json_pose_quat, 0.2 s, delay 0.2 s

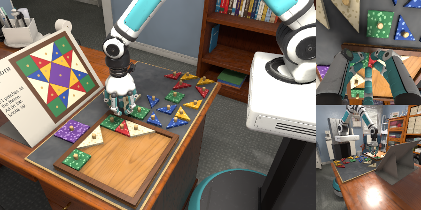R 582 106 92, 0 1 -100, -52 85 0, 27, tips 0 -22 146, 20 -6 146, 13 18 147, -13 17 147, -21 -7 146. Base. Camera 241 770 704, 23 -74 -63, -95 -30 1
{"arm": {"position": [0.582, 0.106, 0.092], "rotation": [0.001, -0.272, 0.962, 0.003], "gripper": 0.027, "thumb": [0.000, -0.022, 0.146], "index": [0.020, -0.006, 0.146], "middle": [0.013, 0.018, 0.147], "ring": [-0.013, 0.017, 0.147], "little": [-0.021, -0.007, 0.146]}, "base": [0.000, 0.000, 0.000]}

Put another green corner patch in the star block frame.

{"arm": {"position": [0.549, 0.037, 0.089], "rotation": [-0.003, -0.244, 0.970, 0.001], "thumb": [0.000, -0.021, 0.146], "ring": [-0.013, 0.017, 0.146]}, "base": [0.000, 0.000, -0.001]}
